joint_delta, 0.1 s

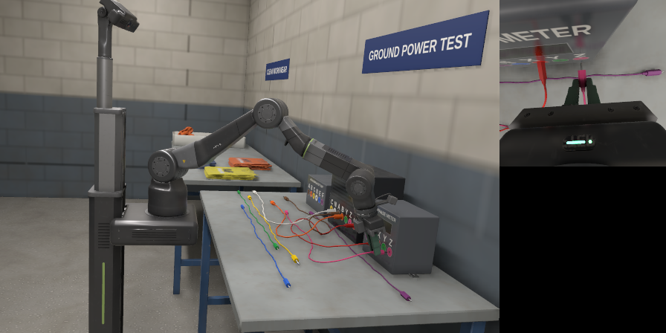R joints 28 66 44 12 52 -36, 713 -383 913, 34 1 -94, 2 -100 0, 14. Torso joints 512. Base. Camera 84 -1546 1370, 18 97 -17, 98 -17 7

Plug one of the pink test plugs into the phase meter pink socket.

R498507484497508506486
